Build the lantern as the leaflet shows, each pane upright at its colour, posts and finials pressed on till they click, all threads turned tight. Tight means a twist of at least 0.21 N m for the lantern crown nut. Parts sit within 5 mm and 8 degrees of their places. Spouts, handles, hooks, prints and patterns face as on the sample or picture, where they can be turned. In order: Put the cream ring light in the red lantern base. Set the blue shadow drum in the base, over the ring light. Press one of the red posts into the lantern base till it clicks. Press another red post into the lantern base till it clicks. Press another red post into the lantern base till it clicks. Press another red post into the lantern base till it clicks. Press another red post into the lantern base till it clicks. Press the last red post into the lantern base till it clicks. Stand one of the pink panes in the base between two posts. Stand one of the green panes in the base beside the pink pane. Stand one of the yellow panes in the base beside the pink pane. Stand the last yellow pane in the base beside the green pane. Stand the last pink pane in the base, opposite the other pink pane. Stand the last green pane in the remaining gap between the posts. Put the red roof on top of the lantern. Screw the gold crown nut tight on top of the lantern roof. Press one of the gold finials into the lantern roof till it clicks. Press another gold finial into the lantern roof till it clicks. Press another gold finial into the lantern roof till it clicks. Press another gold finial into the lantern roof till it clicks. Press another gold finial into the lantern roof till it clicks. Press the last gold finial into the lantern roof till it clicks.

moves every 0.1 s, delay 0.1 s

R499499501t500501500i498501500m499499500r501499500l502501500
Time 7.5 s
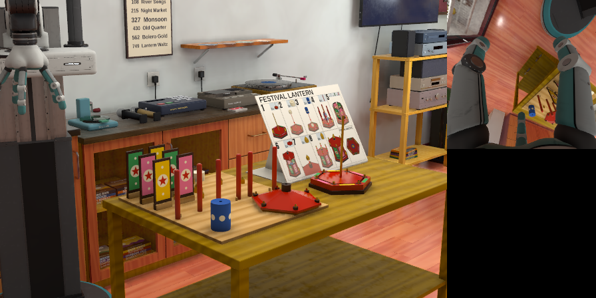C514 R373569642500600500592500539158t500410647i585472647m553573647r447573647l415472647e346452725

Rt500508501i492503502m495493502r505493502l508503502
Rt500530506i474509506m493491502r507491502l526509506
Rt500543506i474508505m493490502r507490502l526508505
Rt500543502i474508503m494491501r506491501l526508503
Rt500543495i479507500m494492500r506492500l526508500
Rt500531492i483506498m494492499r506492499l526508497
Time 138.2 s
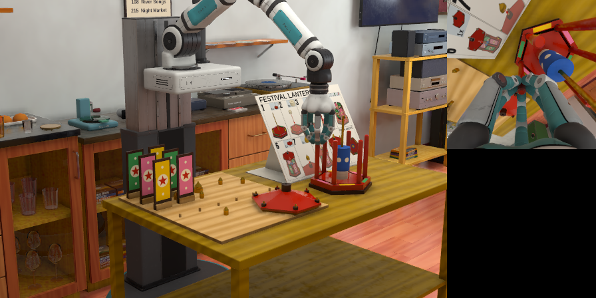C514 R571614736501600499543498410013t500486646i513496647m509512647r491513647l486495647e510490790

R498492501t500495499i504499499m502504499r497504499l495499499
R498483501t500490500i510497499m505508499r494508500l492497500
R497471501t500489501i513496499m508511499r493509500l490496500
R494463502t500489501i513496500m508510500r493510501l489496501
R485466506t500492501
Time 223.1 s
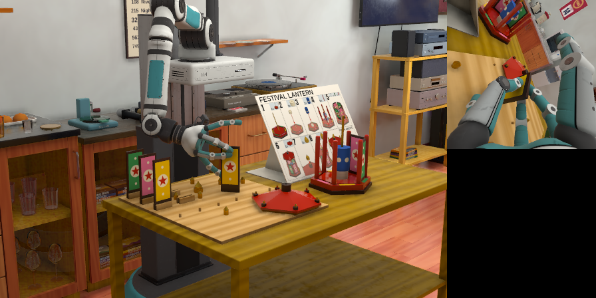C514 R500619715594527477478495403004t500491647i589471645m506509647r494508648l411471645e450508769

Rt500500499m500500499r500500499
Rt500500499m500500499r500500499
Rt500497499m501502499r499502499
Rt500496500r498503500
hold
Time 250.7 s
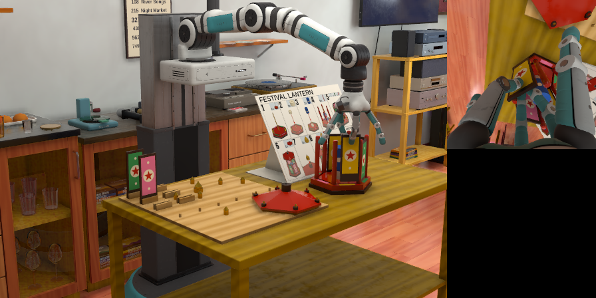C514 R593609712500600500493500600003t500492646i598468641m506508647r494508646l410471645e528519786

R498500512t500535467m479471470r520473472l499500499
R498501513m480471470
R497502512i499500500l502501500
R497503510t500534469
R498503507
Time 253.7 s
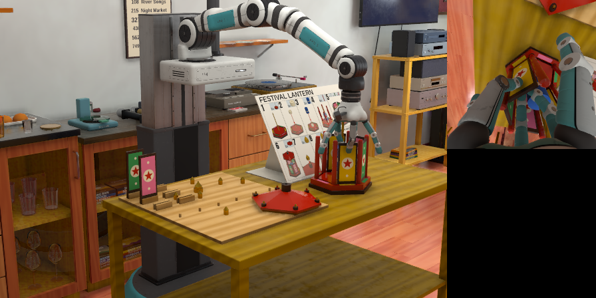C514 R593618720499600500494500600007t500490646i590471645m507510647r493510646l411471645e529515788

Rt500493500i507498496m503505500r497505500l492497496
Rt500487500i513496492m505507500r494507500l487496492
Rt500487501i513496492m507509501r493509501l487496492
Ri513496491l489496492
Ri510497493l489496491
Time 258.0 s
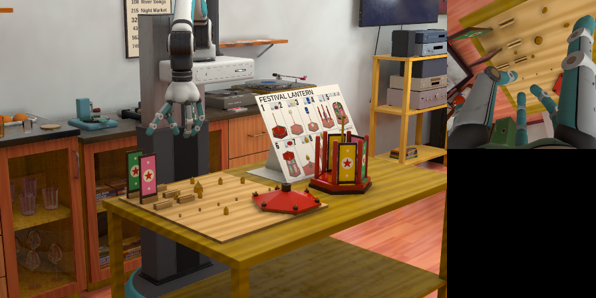C514 R461600694500600500580500440034t500475646i609465633m515520647r485520647l387464629e464483780

R457510493499516500500
R466511495499509501500
R476511497
R485510498
R491509499500500500500
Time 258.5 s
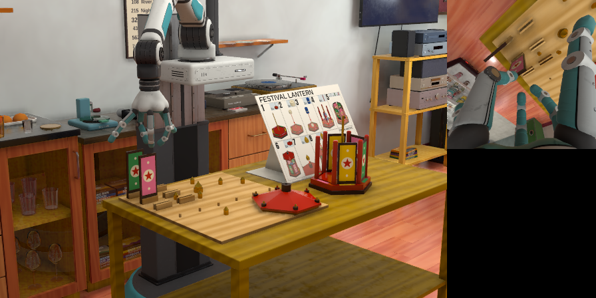C514 R442606690500600500567500426034t500475646i609465633m515520647r485520647l387464629e456490776

R495506500
R498504501
hold
hold
hold
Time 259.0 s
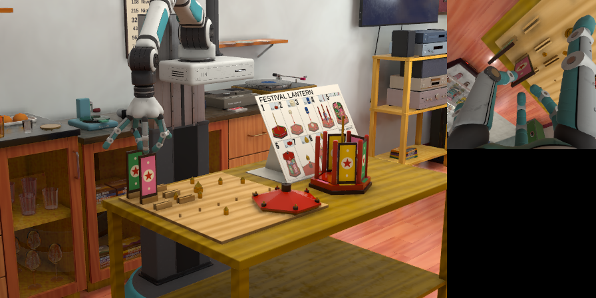C514 R440609690500600500567500426034t500475646i609465633m515520647r485520647l387464629e456492775

hold
R501499502
R502499502
R502498502
hold
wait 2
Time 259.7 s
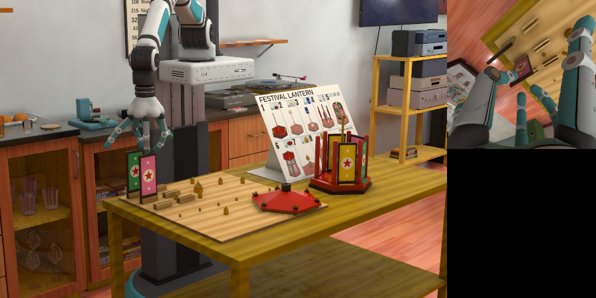C514 R441609690500600500567500426034t500475646i609465633m515520647r485520647l387464629e456492775

R500506502t500503500m497497499r502498500
R500513502t500505500m496495499r503496500
R500516502r503496500
R500516502t500505500m497496500r503496500
R500512502t500505500m497496500r503496500
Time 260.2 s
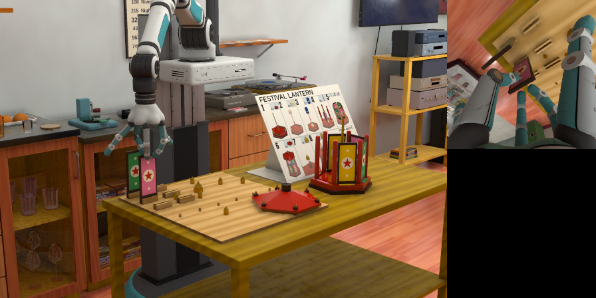C514 R441616690500600500567500426024t500480647i609465633m511516646r488517647l387464629e456496773

R500508502t500505500m497496500r503496500
Rt500505500m497496500r503495500
Rt500505500m497496500r503495500
Rt500505500m497496500r504495500
Rt500505500m497495500r504495499
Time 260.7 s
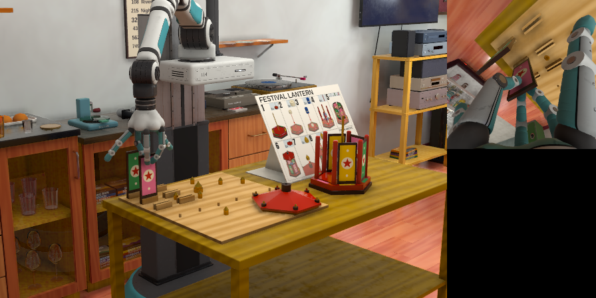C514 R440618690500600500567500426009t500488647i609465633m507510647r492510647l387464629e455497773

Rt500505500m497495500r504495499
Rt500500499m497497500r505494501
Rt500506496i503499497m496495496r504495496l501500501
Rt500512492i500500499m493491492r507491492l503501503
Rt500517490i497501503m490488490r509488488l505501504
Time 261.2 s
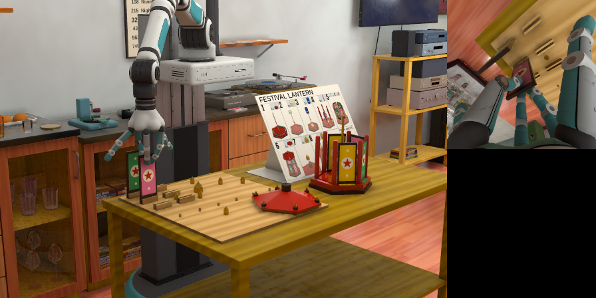C514 R440618690500600500567500426004t500490646i608465633m506507647r494507648l388464630e455497773

Rt500515491i495501504m491489491r509489490l506502505
Ri495501503l506502505
Ri496501503m491488491l506502505
R500498501i495502503l506502504
R500497501i494502504l506502504
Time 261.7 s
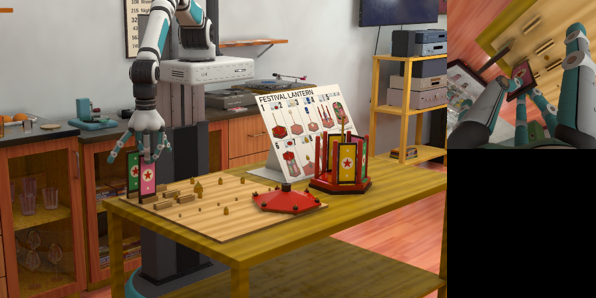C514 R440618690500600500567500426003t500491646i601467639m506507647r494508647l397466637e455497773

R500493501i495502503r509489492l506502504
R501488502i495502503l506502504
R502481502l506502504
R505476503500499500500i496501502l506502504
R516474505500494500500l506502503
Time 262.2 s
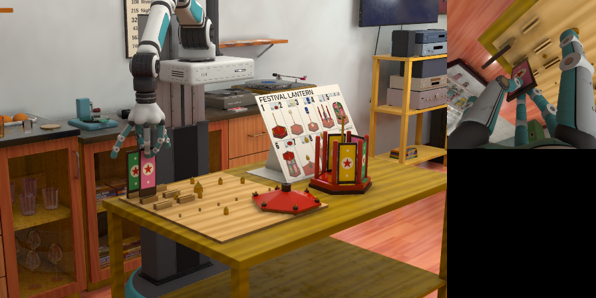C514 R441610691500600500567500426003t500491646i594470643m506507647r494508647l406469643e456492775

R529477509500488500500
R540481511500484500500i497501501l504501502
R547484513500482500500
R550487514500481500500
R551489514500481500500
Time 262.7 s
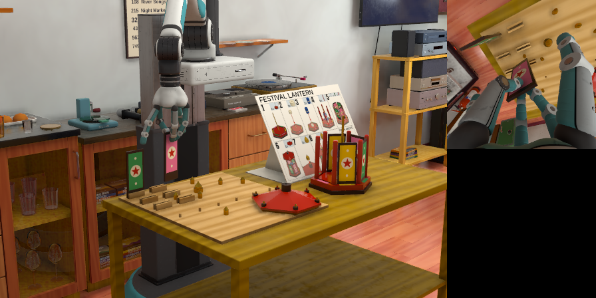C514 R464601696500600500586500449003t500491646i590471645m506507647r494508647l411471645e467481781

R552491514500481500500
R553493514500482499500
R553494514501482499500t500515491i499500500m491488490r509490492
R553494514500482500500
R553496514500482500500
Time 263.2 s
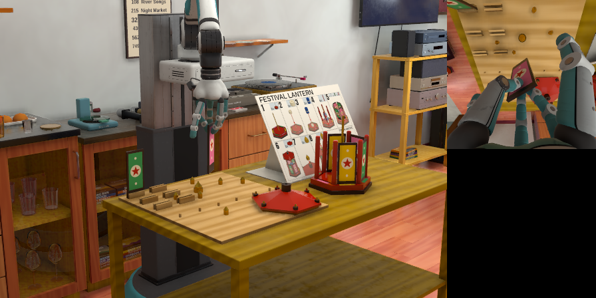C514 R493598703500600500598500483003t500492646i589471645m506508647r494508647l411471645e480476786

R552497514500483499500
R552498514500483499500
R552499514500483500500
R553500514500483500500
R553500514500483499500
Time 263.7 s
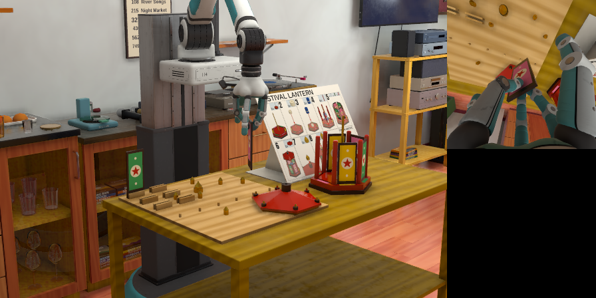C514 R523597711499600500599501516003t500492646i589471645m506508647r494508647l411471645e493476789

R552501514500483499500
R551503514500484499500m490487490r508490493
R551505514500484500500
R551506513500484500500
R549509513500486499500
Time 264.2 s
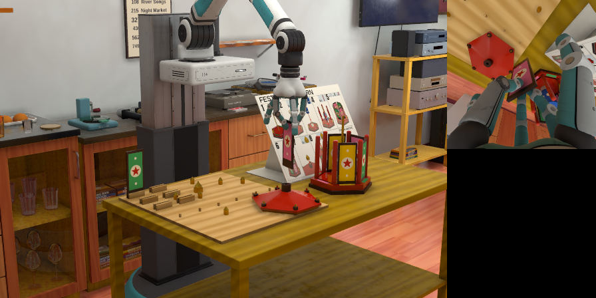C514 R552600718499600500589501546003t500492646i589471645m506508647r494508647l411471645e507482791

R543510512500488499500
R534511509500492499500
R525511506
R515511504
R508510503
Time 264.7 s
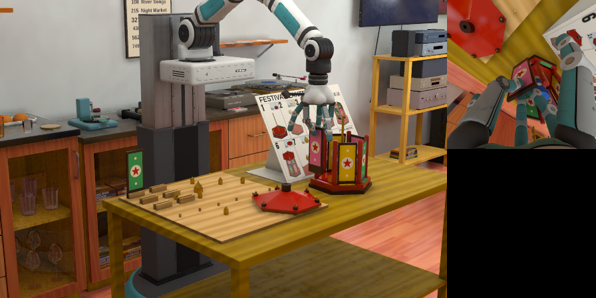C514 R570606722500600500582500557003t500492646i589471645m506508647r494508647l411471645e516490791

R503507501
R500504501
hold
hold
R499499500
Rt499514490r508491493
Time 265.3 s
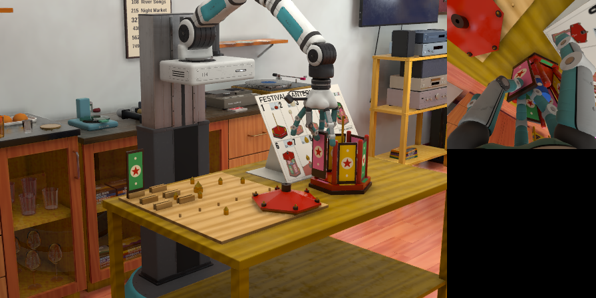C514 R571609723500600500583500556003t500492646i589471645m506508647r494508647l411471645e517491791

Rt499518488i502500500m488484487r510488491l498500499
R500499502501500500500t499529476i503499499m482475476r517479481l496499498
R502499503t499534467m478470468r521473473l498499499
R505500505501500501500i499500500
R507500507t499533468m478470467l501500500
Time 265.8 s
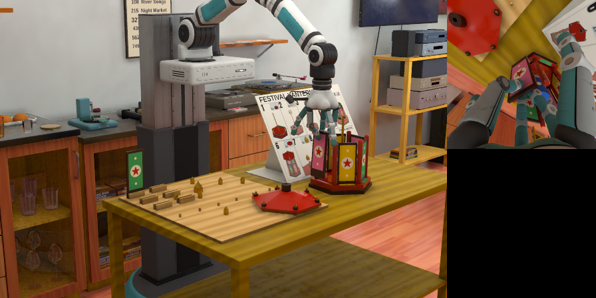C514 R572609724500600501583500556001t500494644i591470644m505508646r495509647l409470644e518492791

R508501507501500500500t499532470m478469467l502501501
R508502506t499532470i499501501r520472472
R506504505
R504504504
R502503503
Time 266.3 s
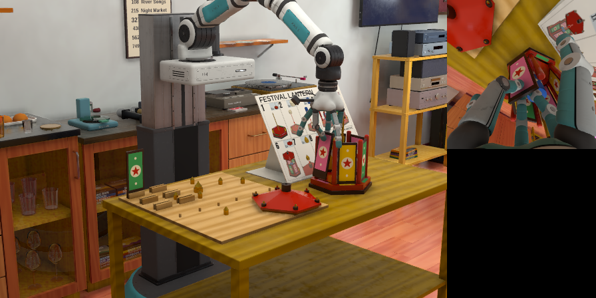C514 R577611727499600502583499556001t500494644i589471645m505509646r495509647l411471645e521494791

R501501502
R499500501t499532470m478469466
Rt499532471
hold
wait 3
R498499499t499532471
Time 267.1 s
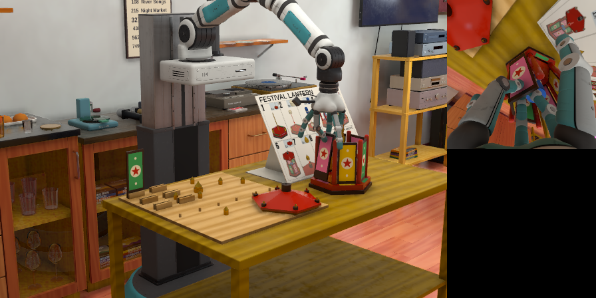C514 R577612727499600502583499556001t500494644i589471645m505508646r494509647l411471645e521494791

R497499499t499531471m478468465
hold
hold
Rt499531471r521473472
R498499500500500499500t499531471
R494499497503501495500t499531472
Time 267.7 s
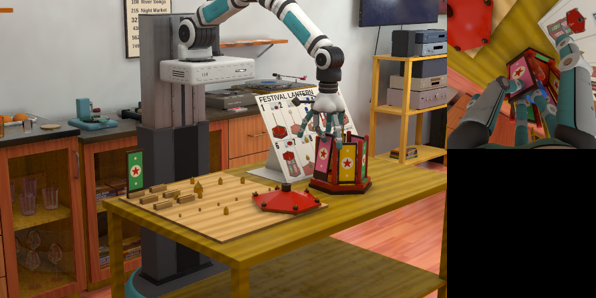C514 R577612727500600502583499556001t500494644i589471645m505508646r495509647l411471645e520494791

R490499494506501490500t499531472
R491499495506501490500t499531471
R496499498504501493500t499531471m477468464
R501499502502500496500t499531471
R504500505t499531471
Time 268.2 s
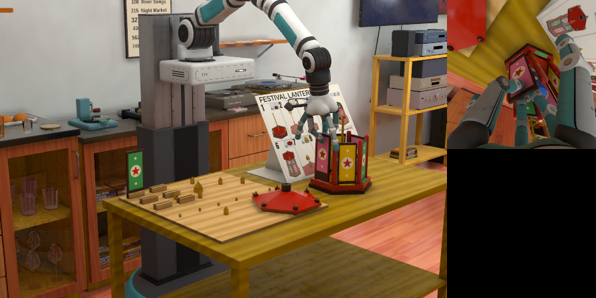C514 R575612726514599510582483554001t500494644i589471645m505508646r495509647l411471645e516494788

R505500505t499531472
R503500503t499531472
R501499502t499531472
Rt499531472r521473473
Rt499531472
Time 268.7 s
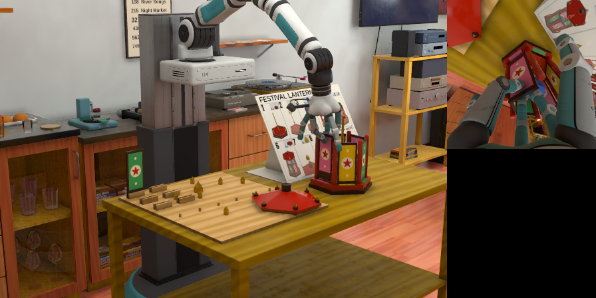C514 R577612727514599510582483554001t500494644i589471645m505508646r495509647l411471645e517494789

R499499500t499531472
Rt498531472m477468463
Rt498531472
Rt498531472
R499501501500501500500t498531472
R499502501t498531473
R499503501t498531473
R499504501t498531473
R498506501t498531473
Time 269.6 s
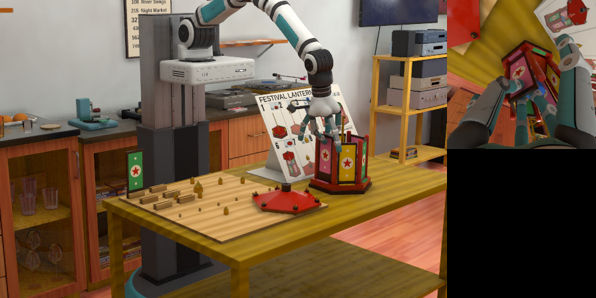C514 R577614727514599510583483554001t500494644i589471645m505508646r495509647l411471645e517495788

R498508500t498531473
R499508500t498531473
R499506500t498531473
R499503501t498531473
Rt498531473
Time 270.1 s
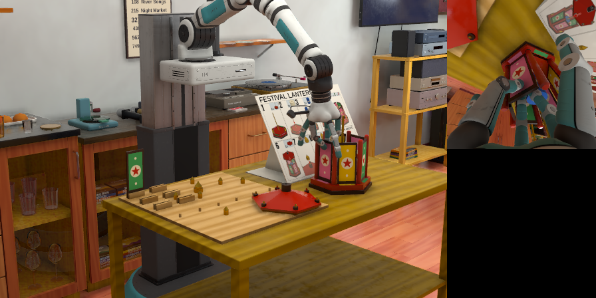C514 R577618727514599510583483554001t500494644i589471645m505508646r495509647l411471645e518497787

Rt498531473m477468462
Rt498531473
Rt499524481m481474474r517479481
Rt500509495m493490493r506492495
R499500500t500499500m500500501r500501500
Rm500501500
R498501501t500500499m500500499r500500499
Rt500500499r500500499
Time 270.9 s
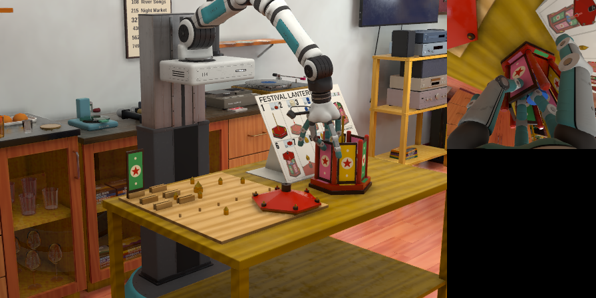C514 R577618727514599510583483554006t500492645i589471645m507510648r493511648l411471645e518497787

Rt500498500m501501499r499501499
R499498500t500492500i508497496m504504499r497505499l492497496
R499496500t500486501i513496492m506507499r495507499l485495491
R499490500t500485501i516495490m507509500r493508499l482494488
R499484500t500491502i513496491r495506500
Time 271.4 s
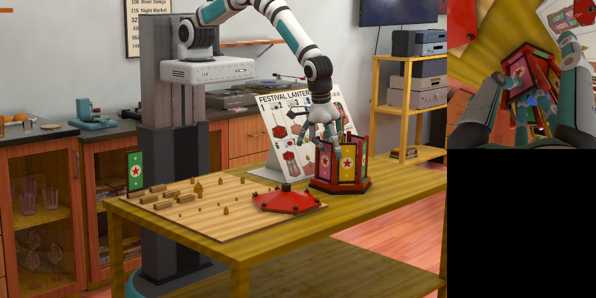C514 R577617727514599510583483554021t500481645i598468641m511515646r489515647l401468640e517496788

R498476500t500496501i511496492l490497492
R495471500501501500500i507497494l494498495
R486471498501504501500i505498496
R474477497501508502500l498499498
R461481494501513502500
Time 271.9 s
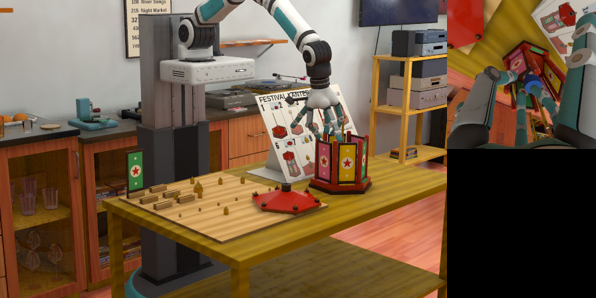C514 R573604727513599510585483550034t500475646i612463630m515520646r486520647l388464630e512487790

R452485492501516503500i501500499l499500499
R449488492500516503500
R448491492500516503500
R448493492501516503500
R448494492501516503500
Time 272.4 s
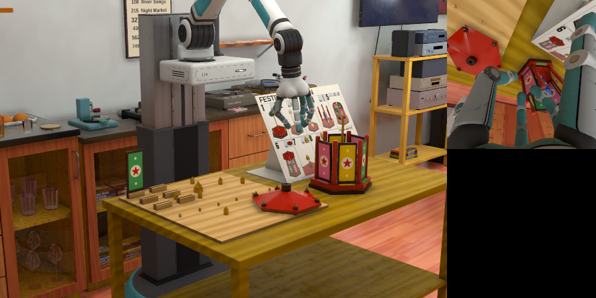C514 R546598722511599508597487522034t500475646i611464631m515520647r485520647l387463629e499477792

R448495492501515503500
R448495492500515503500
R448497493500515503500
R448498493500515503500
R448498492500515503500
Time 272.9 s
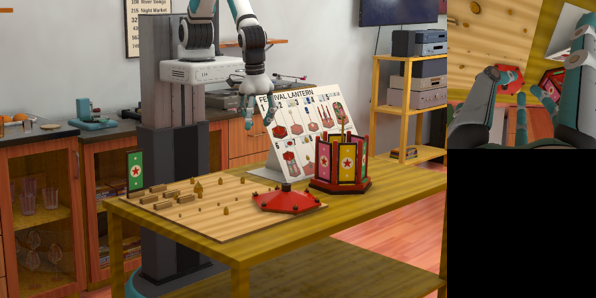C514 R518596717508599506599492493034t500475646i611464631m515520647r485520647l387463629e487472792

R448498492500515503500
R448500492500514503500
R448501492500514503500
R448501493500515502500
R448501493499514502500
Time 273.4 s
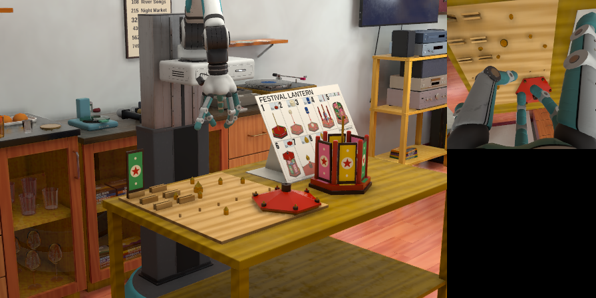C514 R489596712505600504594497465034t500475646i611464631m515520647r485520647l387463629e475471790

R449502493499514503500
R449503493499514503500
R449504492499514502500
R449504492499514502500
R449506493499513502500
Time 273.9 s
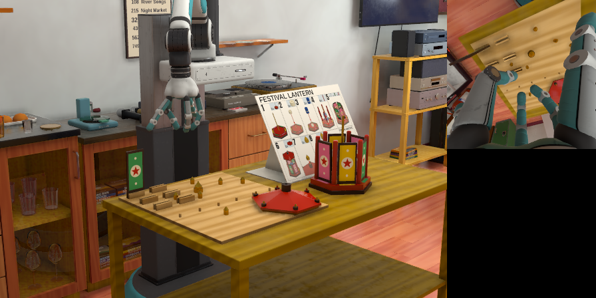C514 R460598707503600502581499441034t500475646i611464631m515520647r485520647l387463629e464474787

R450508493499512502500
R454510494499511501500
R460510495499509501500
R468511496
R477511498
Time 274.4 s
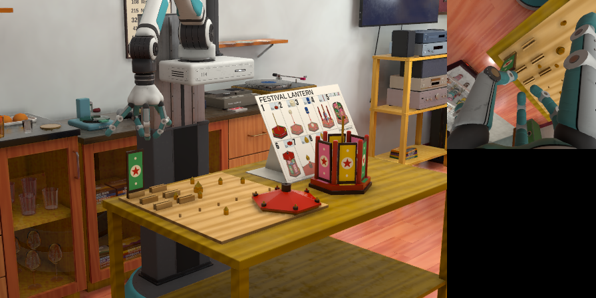C514 R435603703501600500567500426034t500475646i611464631m515520647r485520647l387463629e453481783

R486510499
R492508500
R496506501
R499503501
R500501501
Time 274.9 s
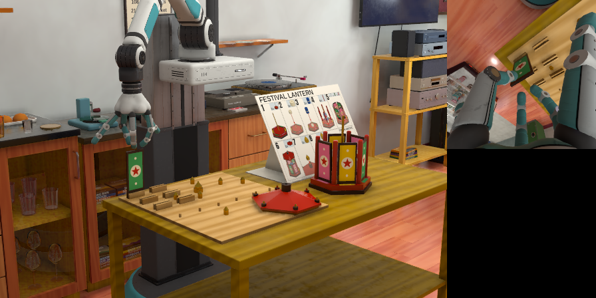C514 R429609702501600500567500426034t500475646i611464631m515520647r485520647l387463629e450485781

R500499501
hold
hold
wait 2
R502499502
R502499503
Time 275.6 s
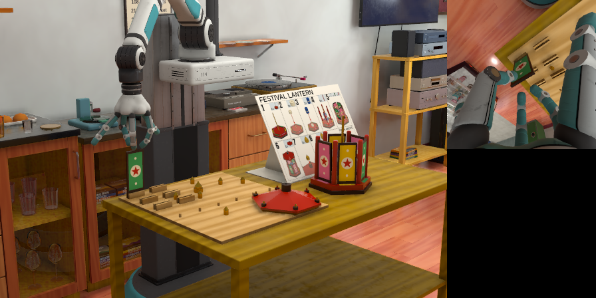C514 R429609702500600500567500426034t500475646i611464631m515520647r485520647l387463629e451485781

hold
hold
R500499501500501500500
R500500501t500501500m499499500r501498500
R500505502t500505500m497496500r503496500
